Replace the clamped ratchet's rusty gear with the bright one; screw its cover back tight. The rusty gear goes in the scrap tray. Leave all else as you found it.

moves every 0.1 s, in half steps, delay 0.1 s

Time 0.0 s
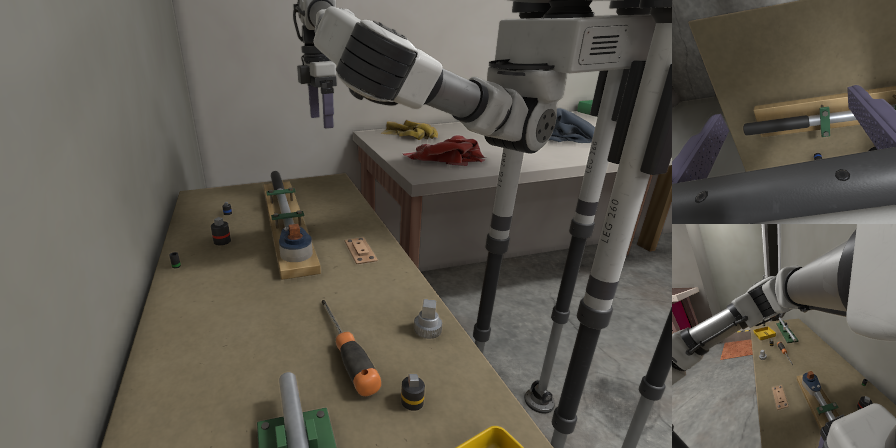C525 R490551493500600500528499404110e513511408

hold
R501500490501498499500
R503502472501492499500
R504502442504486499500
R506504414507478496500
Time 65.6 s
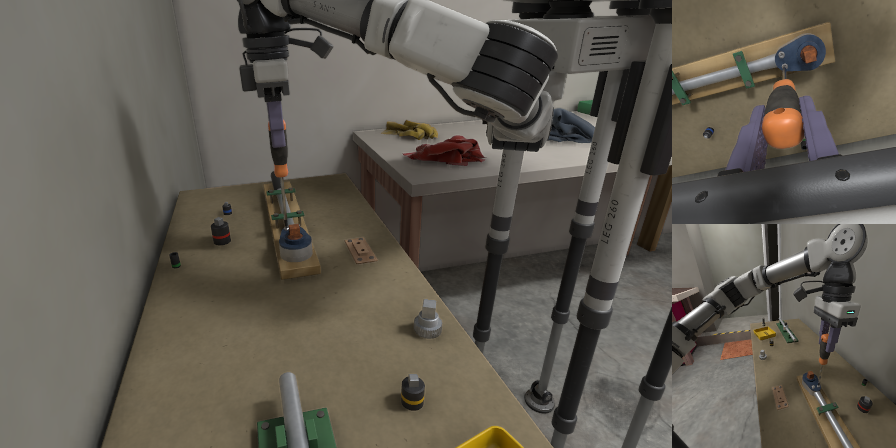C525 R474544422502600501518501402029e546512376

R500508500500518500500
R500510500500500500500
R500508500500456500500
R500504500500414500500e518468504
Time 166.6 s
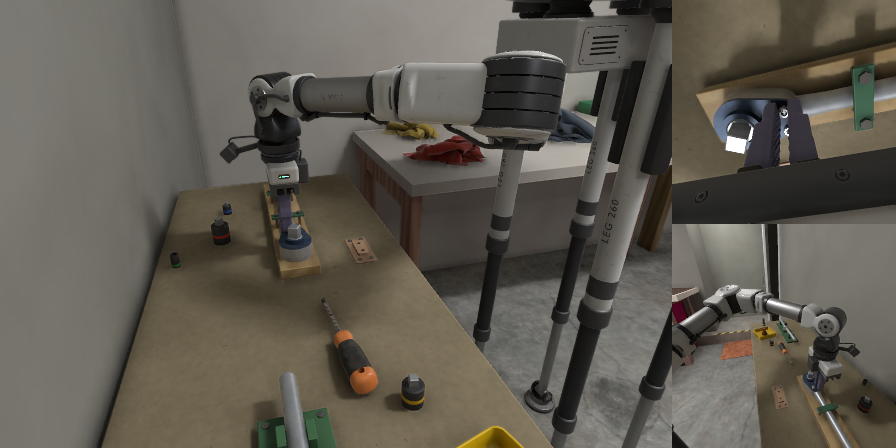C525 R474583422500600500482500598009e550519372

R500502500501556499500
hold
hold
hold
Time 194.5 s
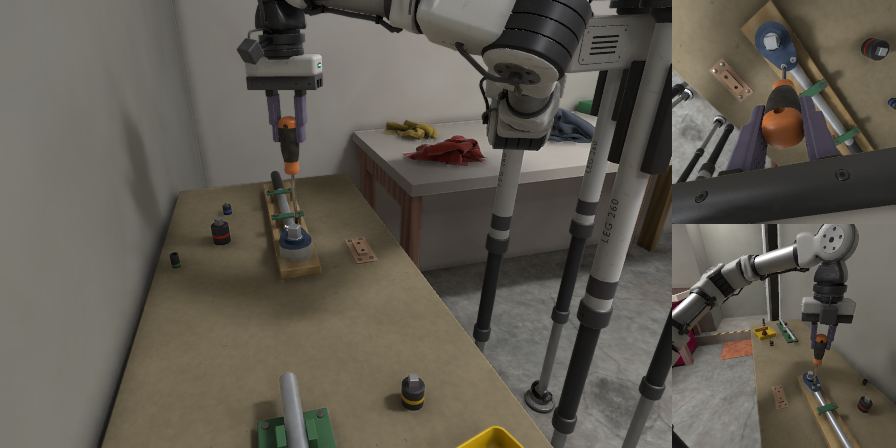C525 R479543423500600498401500512029e554503377

Re500502500
R501500501500496500500
hold
R500498500500498500500
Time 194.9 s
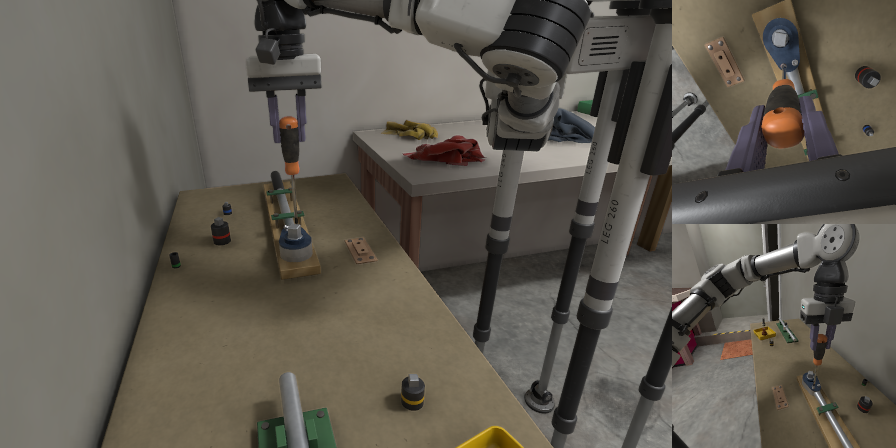C525 R479543423500600498401500490029e554504377

R501498499500488500500
R503498500500478500500
R503500500500482500500
R500504500
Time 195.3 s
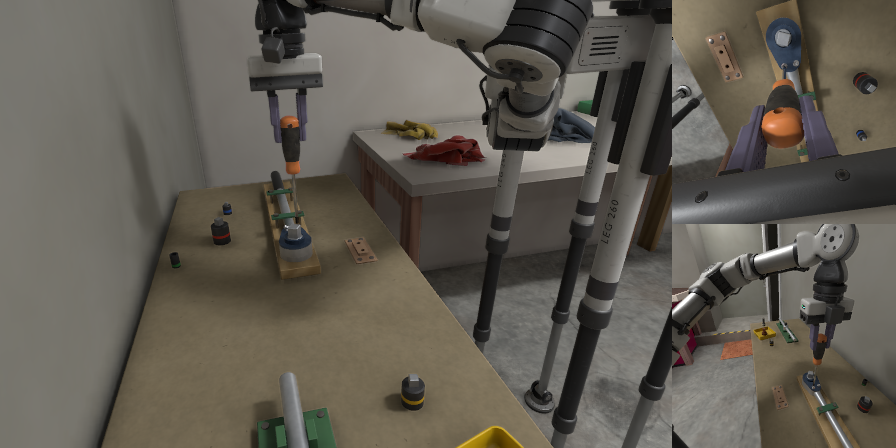C525 R479543423500600498402500480029e554503378

R500508500
R500510500
R500508500
hold
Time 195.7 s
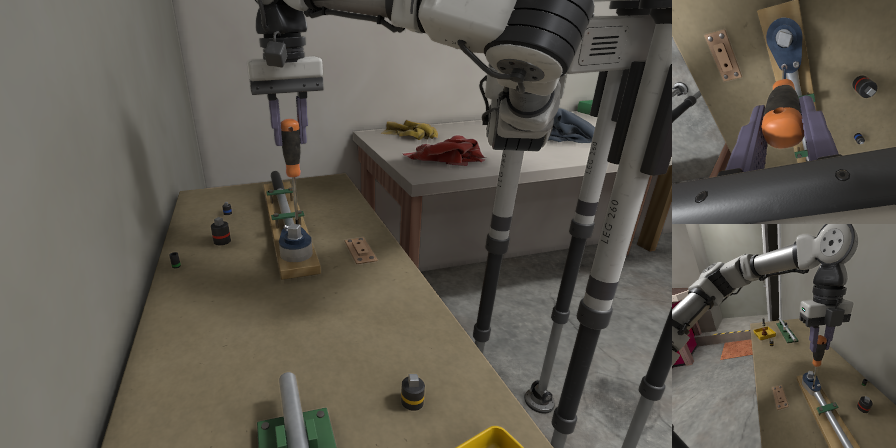C525 R479544423500600498402500479029e555502378

hold
R500502500500546500500
R500504500500590500500
R500504500500612500500
R500504500500614500500e479552485
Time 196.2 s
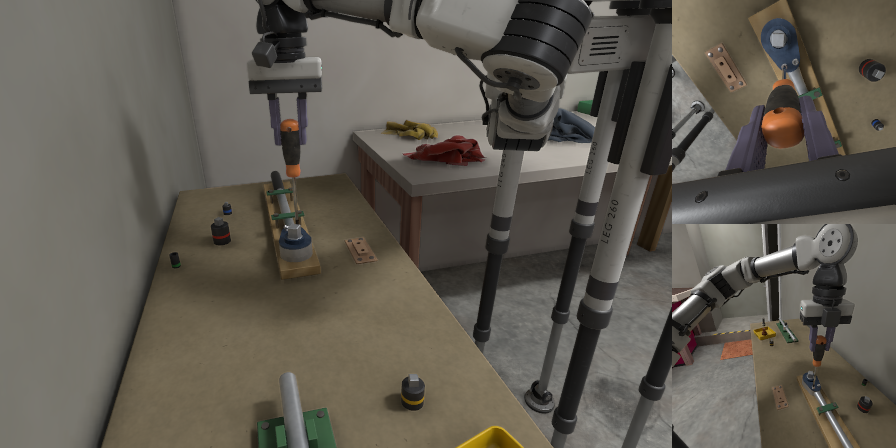C525 R479544423500600498400500509029e553506376

R500504500500614500500
R500504500500614500500e494518494
R500504500500616500500e500506497
R500504500500616500500e504500499
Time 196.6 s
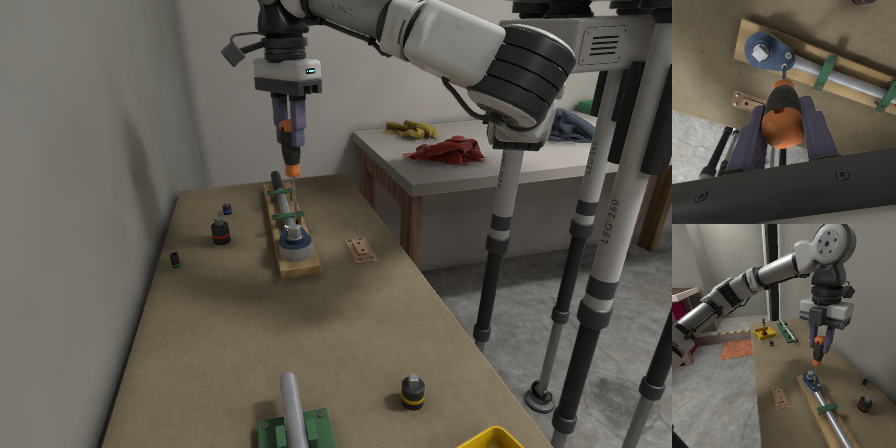C525 R479544423499600499437500577029e550513374

R499504501500614500500e499506499
R499504501500614500500e500500500
R499504501500616500500e503496500
R500504500500616500500e501502499
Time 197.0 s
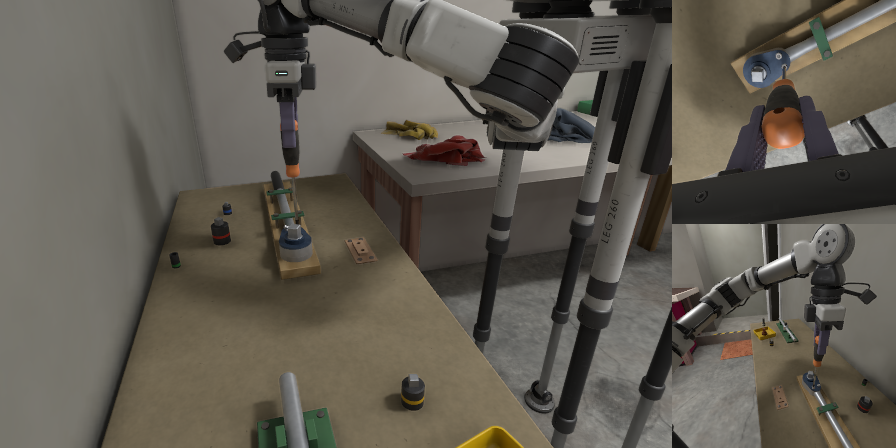C525 R479544423498600500513500599029e551513374

R500504500500614500500e500502500
R500504500500614500500e499506499
R500504500500614500500e500500500
R500504500500616500500e497502500
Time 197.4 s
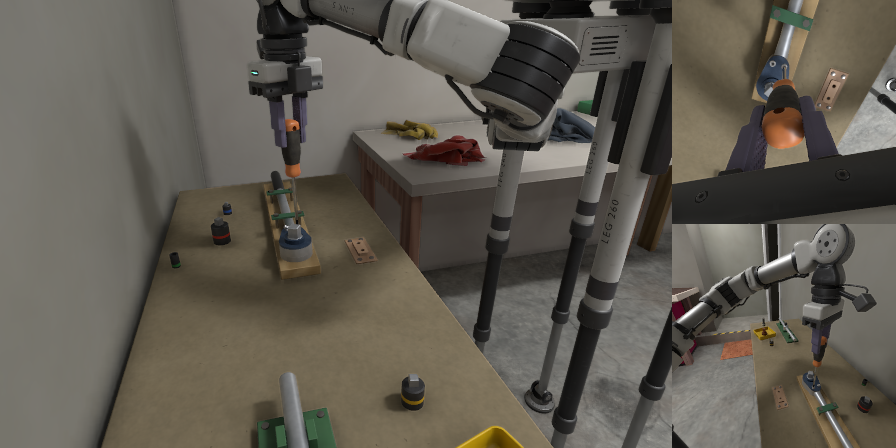C525 R479544423499600501581500559029e551513374

R500504500500614500500e497502500
R501504501500614500500e494506500
R501504501500614500500e496500501
R500504500500616500500e496500501
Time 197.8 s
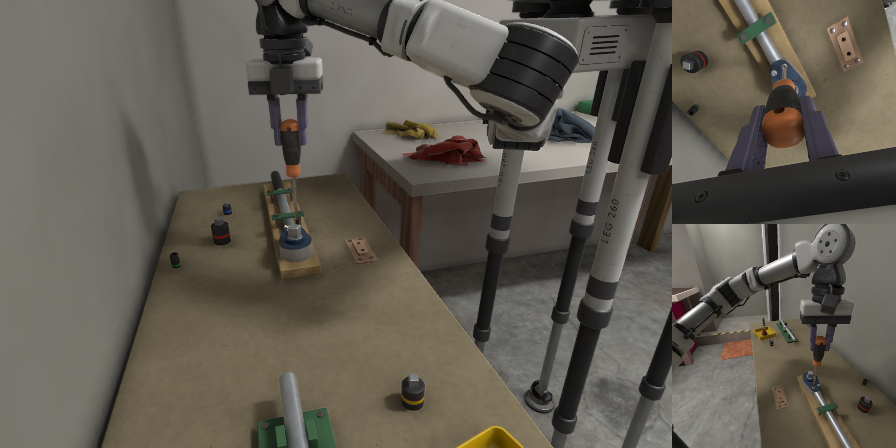C525 R479544423500600501599500483029e551513374

R500504500500616500500e500492503
R500504500499614499500e494502503
R499504501499614499500e497496503
R500504500499608499500e496502501
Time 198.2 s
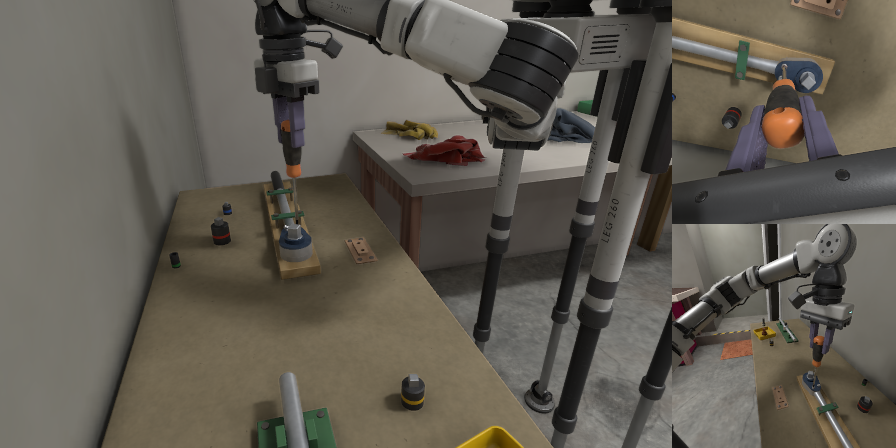C525 R479544423501600501555500417029e550513374

R500504500500570500500
R500504500501528499500
hold
hold
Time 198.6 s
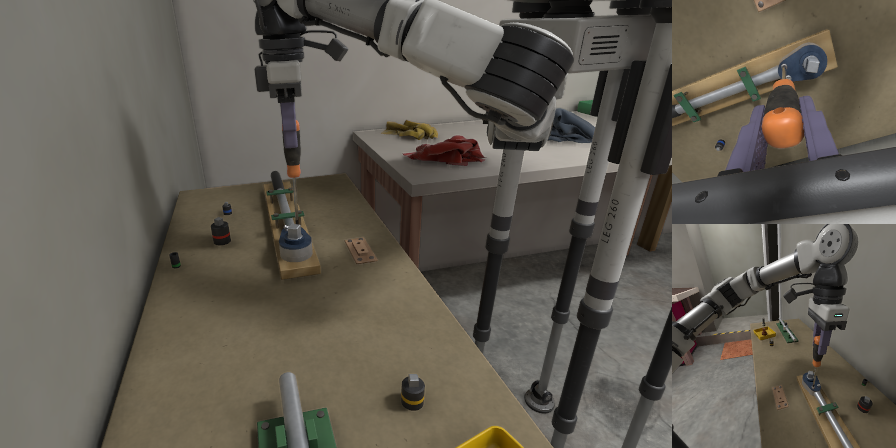C525 R479544423501600500508500400029e549513375

R501496501500484500500
R501490501500464500500
R501490501501430499500
R500494500500402500500
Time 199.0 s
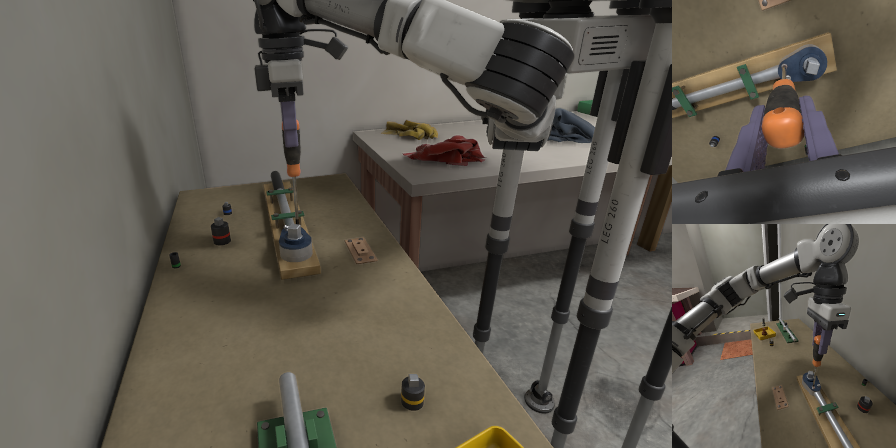C525 R479544424502600500519500402029e550512375

R499500501500386500500e526454511
R500500500500384500500e520466508
R500498500503382500500e513482504
R500498500501382501500e504500499
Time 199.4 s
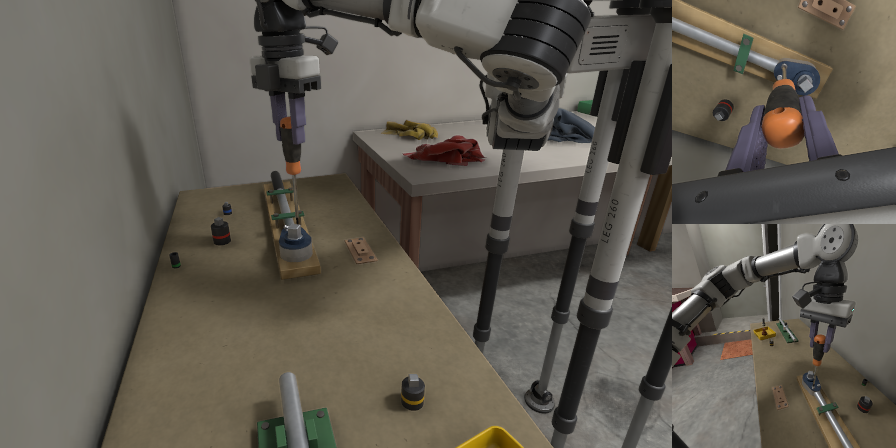C525 R479543424501600501581500441029e554504377

R499500499500382500500e499510496
R500500500500382500500e500506497
R499500501501382499500e499504499
R500500500500382500500e503498500
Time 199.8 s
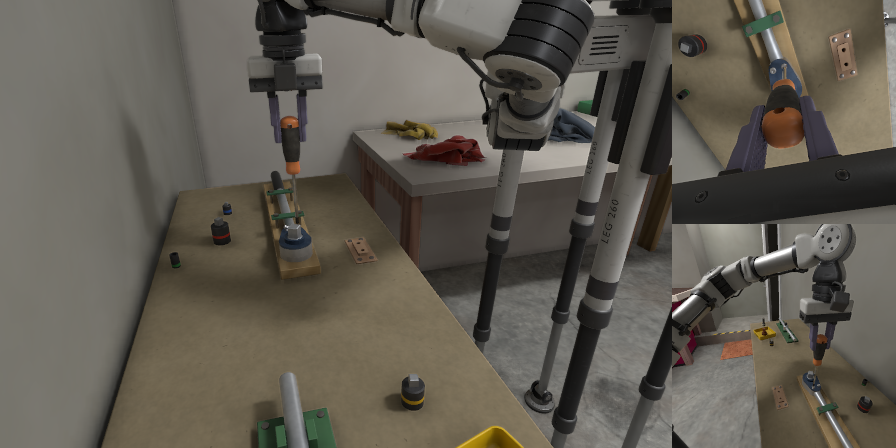C525 R479543424500600501599500510029e555505376

R499500499500382500500e501500499
R499500499500382500500e501502499
R500500500501384501500e501498501
R500500500500382500500e499502499
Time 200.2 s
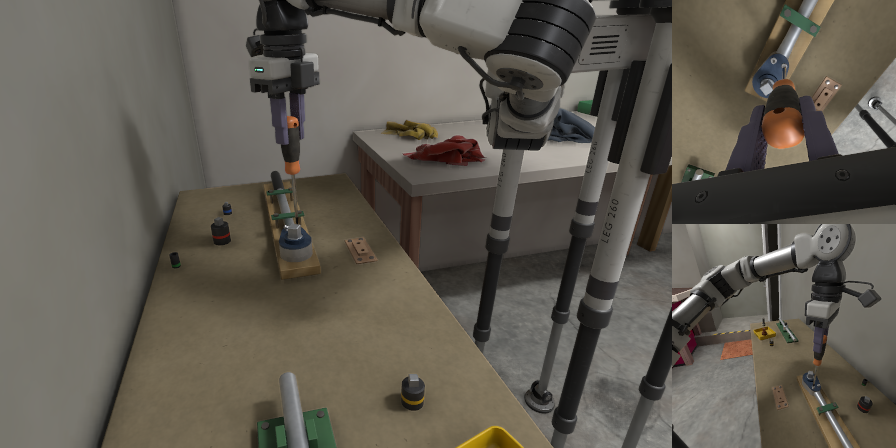C525 R479543423499600501559500581029e555505376

R500498500500382500500e499498501
R500500500501382499500e497500500
R501500499501382499500e504490504
R500500500500382500500e500494503
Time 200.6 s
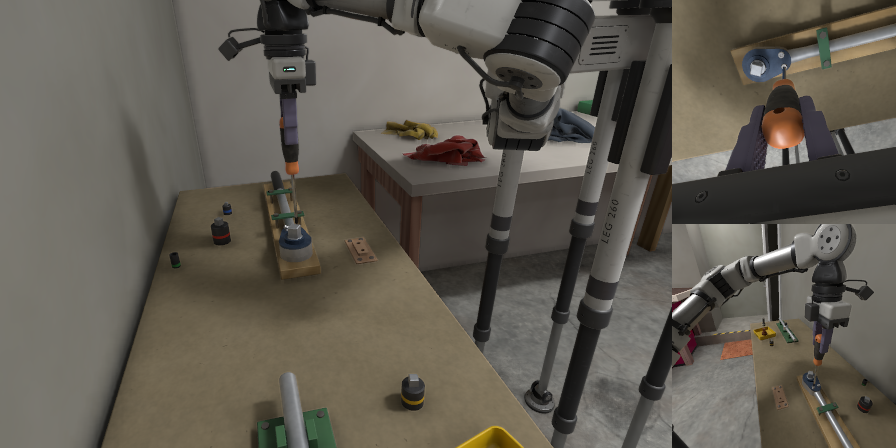C525 R479543423499600499470500595029e555504376

R500500500500382500500e499500501
R500500500500382500500e499498501
R500500500500382500500e497502500
R501498501500390500500e500494503
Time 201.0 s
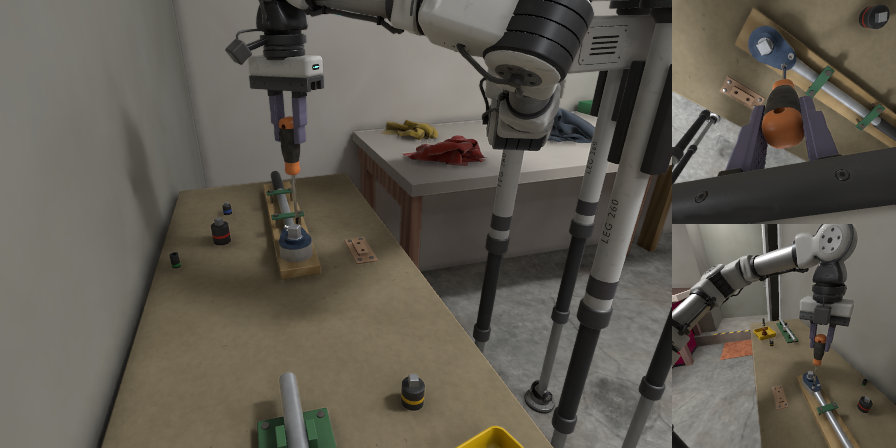C525 R479543423499600499414500551029e554504377

R500500500500430500500
R500498500500472500500
R500500500500494500500
hold
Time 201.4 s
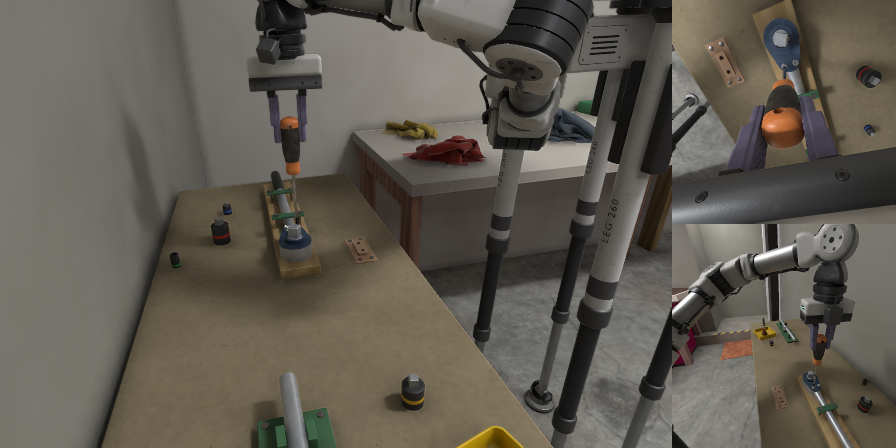C525 R479543423500600498400500490029e554502378

hold
R500500500500488500500
R499502499500478500500e497506497
R500506497500482500500
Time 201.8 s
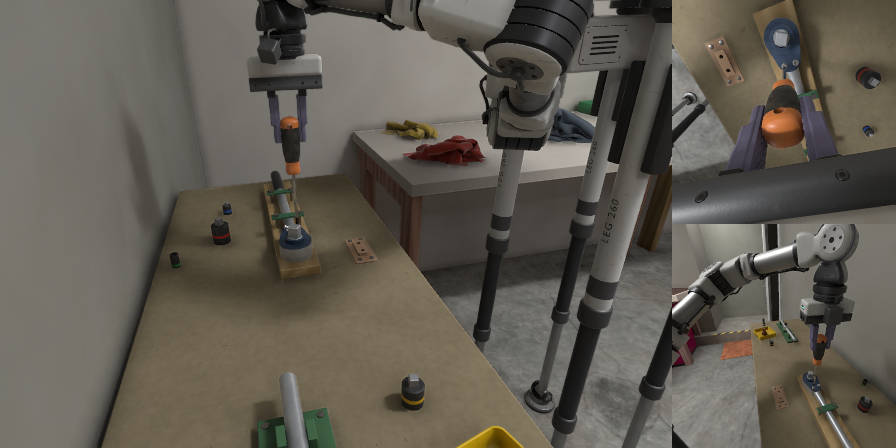C525 R479543423500600498401500487029e555502378

R500510500500500500500
R500508500500544500500
R500504500500586500500
R500502500500610500500e480548486
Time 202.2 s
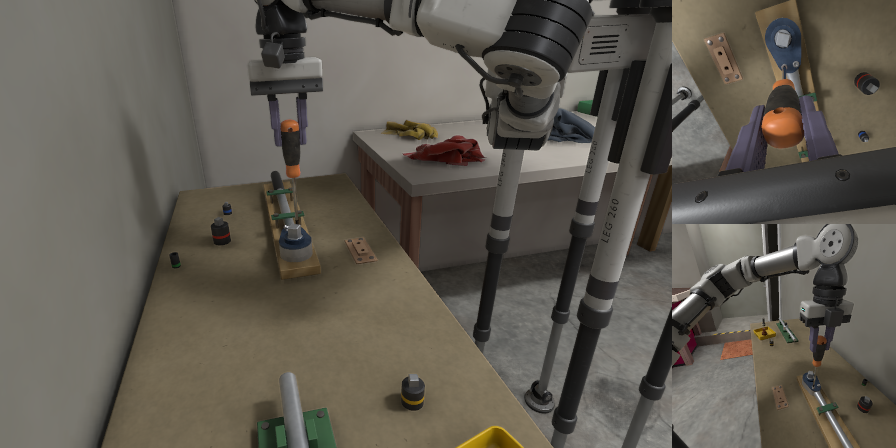C525 R479544423500600498400500490029e554504377

R500502500500614500500
R500502500500616500500e484538490
R500502500500616500500e499512496
R500502500500616500500e503504497
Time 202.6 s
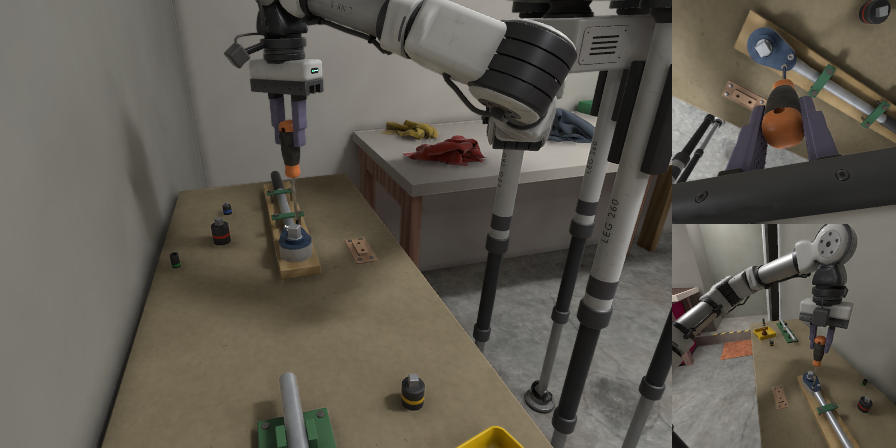C525 R479544423499600499423500563029e550513374

R500502500500614500500e504500499
R500502500500614500500e501502499
R500502500500614500500e501502499
R500502500500614500500e499506499
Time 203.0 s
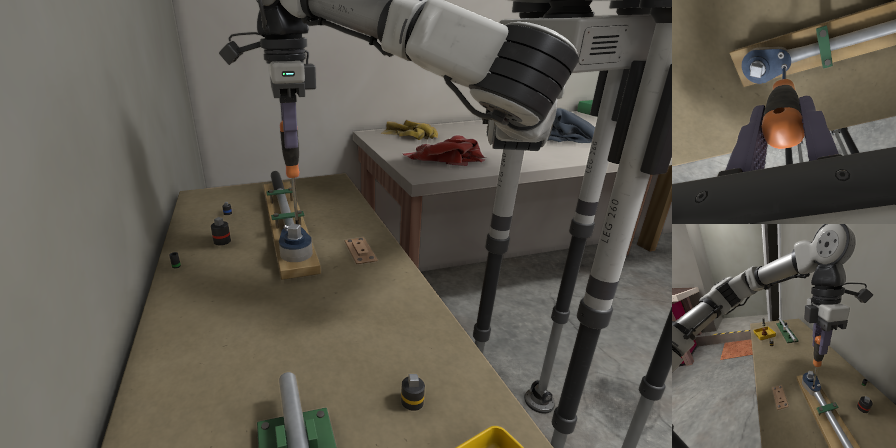C525 R479544423498600500493500600029e551513374

R500502500500614500500e500502500
R500502500500614500500e500500500
R501502501500614500500e504492501
R501502501500614500500e497502500
